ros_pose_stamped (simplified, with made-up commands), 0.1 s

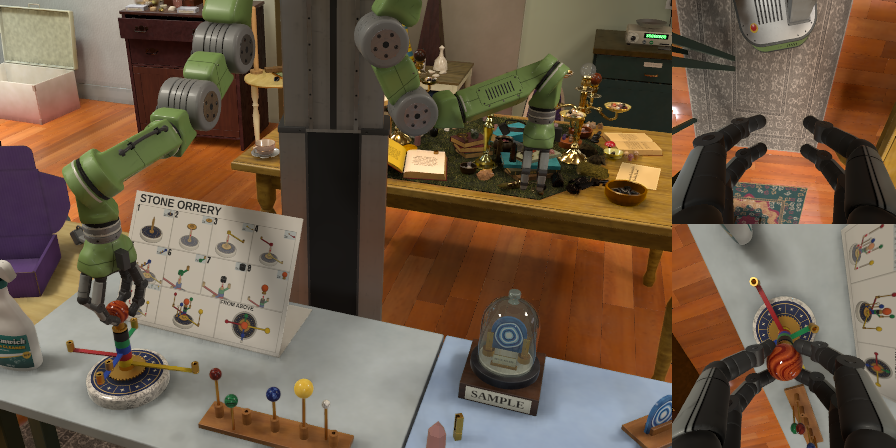R 577 -331 163, 0 0 -100, -85 53 0, 18, tips 19 -16 146, 18 18 146, -18 18 146, -18 -16 145. L 23 479 195, 0 0 -100, -98 18 0, 40, tips 18 28 147, 18 -28 147, -18 -28 147, -18 28 146. Base. Camera 1533 123 847, -88 -6 -46, -7 100 0
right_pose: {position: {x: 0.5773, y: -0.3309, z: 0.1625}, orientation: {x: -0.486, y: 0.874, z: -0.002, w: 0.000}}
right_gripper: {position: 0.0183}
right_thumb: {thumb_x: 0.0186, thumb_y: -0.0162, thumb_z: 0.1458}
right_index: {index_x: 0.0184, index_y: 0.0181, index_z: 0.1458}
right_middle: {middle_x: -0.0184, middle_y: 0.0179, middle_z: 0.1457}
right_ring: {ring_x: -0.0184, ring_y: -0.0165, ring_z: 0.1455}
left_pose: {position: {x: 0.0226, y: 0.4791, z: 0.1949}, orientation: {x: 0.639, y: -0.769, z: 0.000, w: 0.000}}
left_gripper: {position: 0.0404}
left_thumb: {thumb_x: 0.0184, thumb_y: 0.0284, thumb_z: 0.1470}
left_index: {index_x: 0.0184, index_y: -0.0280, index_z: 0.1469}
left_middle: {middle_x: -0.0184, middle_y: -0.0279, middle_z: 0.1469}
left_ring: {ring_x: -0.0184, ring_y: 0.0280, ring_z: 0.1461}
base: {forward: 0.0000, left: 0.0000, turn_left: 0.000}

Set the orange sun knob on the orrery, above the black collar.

right_pose: {position: {x: 0.5775, y: -0.3302, z: 0.1620}, orientation: {x: -0.272, y: 0.962, z: 0.001, w: 0.002}}
right_gripper: {position: 0.0030}
right_thumb: {thumb_x: 0.0176, thumb_y: 0.0153, thumb_z: 0.1273}
right_index: {index_x: 0.0204, index_y: -0.0249, index_z: 0.1183}
right_middle: {middle_x: -0.0164, middle_y: -0.0261, middle_z: 0.1167}
right_ring: {ring_x: -0.0164, ring_y: 0.0255, ring_z: 0.1179}
left_pose: {position: {x: 0.0227, y: 0.4793, z: 0.1948}, orientation: {x: 0.639, y: -0.769, z: 0.000, w: 0.000}}
left_gripper: {position: 0.0403}
left_index: {index_x: 0.0184, index_y: -0.0285, index_z: 0.1462}
left_middle: {middle_x: -0.0184, middle_y: -0.0285, middle_z: 0.1462}
left_ring: {ring_x: -0.0184, ring_y: 0.0283, ring_z: 0.1462}
